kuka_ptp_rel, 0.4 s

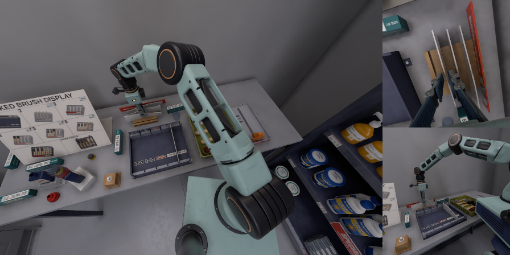R joints -35 62 27 64 -28 60 -49, 453 477 59, 0 0 -100, 93 37 0, 16. Torso joints 394. Base. Camera -11 143 695, 53 6 -85, 11 -99 0

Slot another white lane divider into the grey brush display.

PTP_REL {A1 -0.02, A2 0.52, A3 -0.15, A4 -0.14, A5 -0.12, A6 -0.39, A7 -0.04}
